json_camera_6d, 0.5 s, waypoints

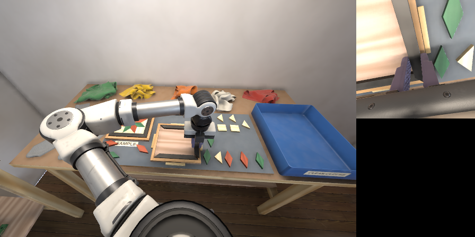R 79 110 586, 0 69 72, 100 3 -4, 19. Base. Camera 548, 0 -71 -71
{"arm": {"position": [0.079, 0.110, 0.586], "rotation": [0.050, -0.718, 0.694, 0.999, 0.034, -0.036], "gripper": 0.019}, "base": [0.000, 0.000, 0.000]}

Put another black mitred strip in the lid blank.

{"arm": {"position": [0.076, 0.113, 0.590], "rotation": [0.058, -0.718, 0.694, 0.998, 0.043, -0.039], "gripper": 0.017}, "base": [0.000, 0.000, 0.000]}
